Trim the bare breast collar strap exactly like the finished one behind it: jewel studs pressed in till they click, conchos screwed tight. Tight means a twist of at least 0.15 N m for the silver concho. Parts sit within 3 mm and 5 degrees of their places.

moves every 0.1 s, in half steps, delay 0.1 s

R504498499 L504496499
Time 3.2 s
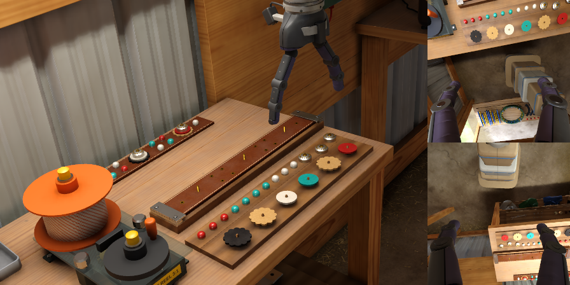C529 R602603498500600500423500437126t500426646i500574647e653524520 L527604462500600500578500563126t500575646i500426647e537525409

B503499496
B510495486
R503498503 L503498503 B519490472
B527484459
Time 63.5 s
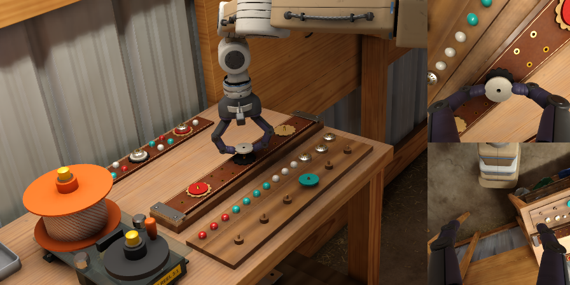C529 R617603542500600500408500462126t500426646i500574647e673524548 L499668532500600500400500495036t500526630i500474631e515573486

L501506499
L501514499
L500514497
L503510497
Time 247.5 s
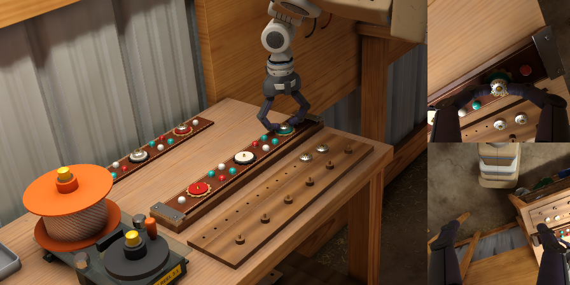C529 R617603542500600500408500462126t500426646i500574647e672524548 L524670560500600500595500532022t500520629i500482630e534573512

Lt500495498i500509497
Lt500501500i500499500
Lt500503500i500497500
Lt500506500i500495500
Lt500509501i500491501
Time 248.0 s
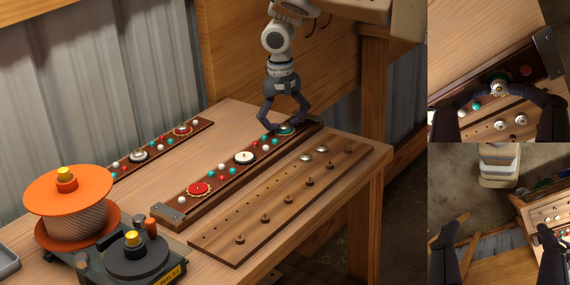C529 R617603542500600500408500462126t500426646i500574647e672524548 L524670560500600500595500532027t500523629i500479630e534573512

Li500491501
Lt500502501i500495501
hold
Lt500498500i500501500
L503494497t500499500
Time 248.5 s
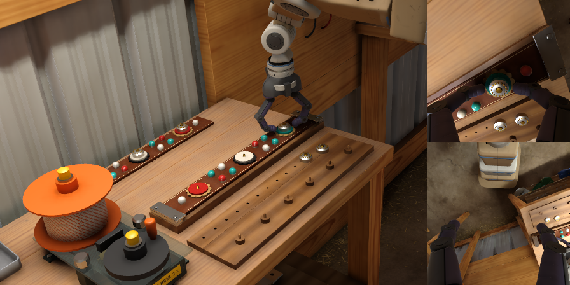C529 R617603542500600500408500462126t500426646i500574647e672524548 L524671560500600500595500532039t500528630i500472631e534573512

L503482497
L503470497500498500500
L504470496500486500500
L507480493500468500500
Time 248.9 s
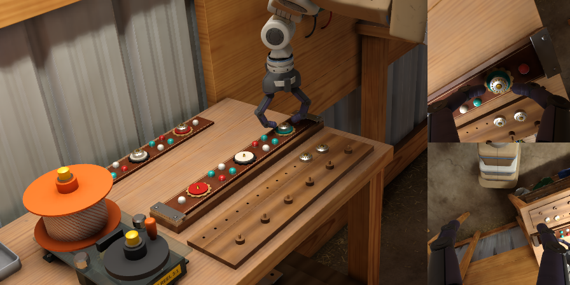C529 R617603542500600500408500462126t500426646i500574647e672524548 L524667560500600500594500535038t500528630i500473631e533570511

L513490488500434500500
L521494481500404500500
L527498473499386501500
L531498469499382501500
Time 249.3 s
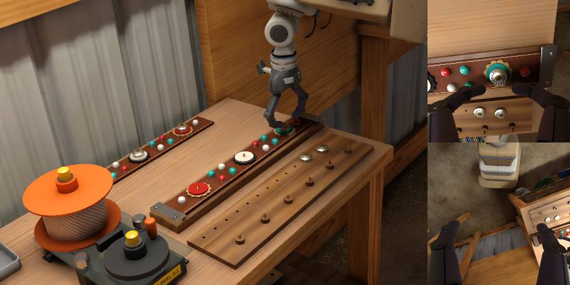C529 R617603542500600500408500462126t500426646i500574647e672524548 L527666557500600500558500582038t500528630i500473631e529572507

L535496468500382500500
L535496468500382500500e482506481
L533498467500384500500e486498485
L533496467500382500500e488496487
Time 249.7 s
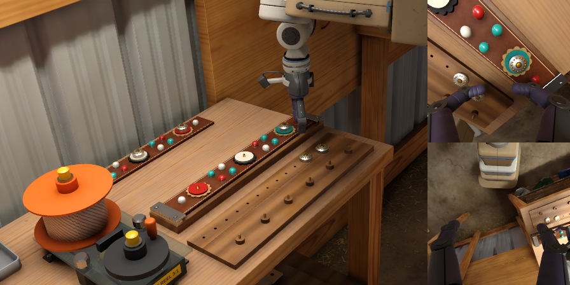C529 R617603542500600500408500462126t500426646i500574647e672524548 L534666550500600500479500598038t500528630i500473631e525573502

L534496469500382500500e491498490
L535496468499380499500e492498491
L534498466499380499500e492500491
L533498467500382500500e493498490
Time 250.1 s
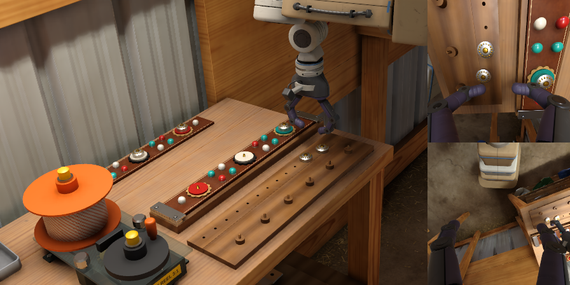C529 R617603542500600500408500462126t500426646i500574647e672524548 L540666544500600500414500551038t500528630i500473631e522573499

L528502474500400500500e496502498
L521506481499422499500e499508501
L512506489499454499500e500510500
L506502495500480500500e501504504
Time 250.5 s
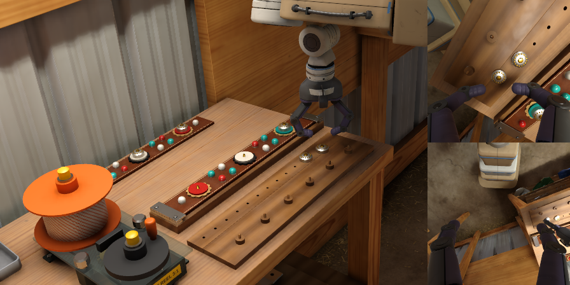C529 R617603542500600500408500462126t500426646i500574647e672524548 L544667540500600500400500497038t500528630i500473631e522573498

hold
hold
L503516497
L503534497
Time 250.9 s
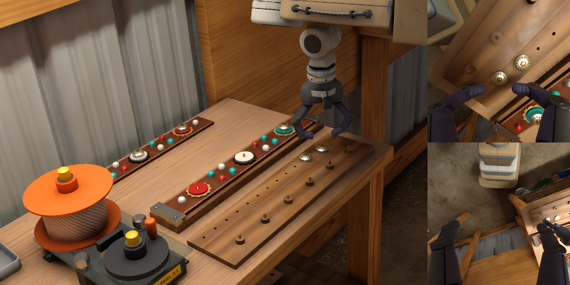C529 R617603542500600500408500462126t500426646i500574647e672524548 L544668540500600500400500495038t500528630i500473631e522574498

L501540499
L501530499t500495500i500505500
L503518500
L504512499i500505500
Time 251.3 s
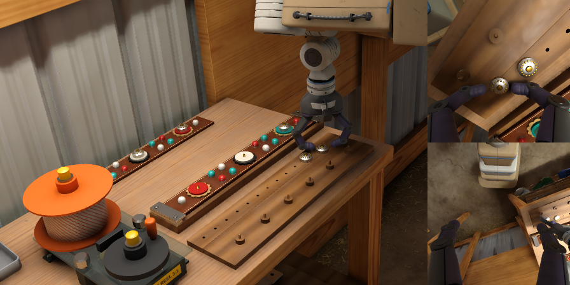C529 R617603542500600500408500462126t500426646i500574647e672524548 L544676540500600500400500495032t500524630i500476630e523578499

Lt500498500i500505500
L503500497t500503500i500505500
Li500505500
Lt500500499i500502499
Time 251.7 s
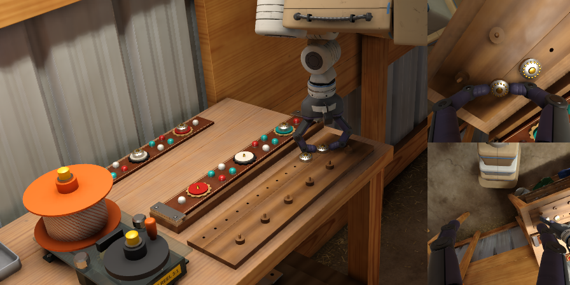C529 R617603542500600500408500462126t500426646i500574647e672524548 L544676540500600500400500496029t500525630i500480630e523579499

Lt500497499i500503498
hold
Lt500496500i500504499
Lt500497500
hold
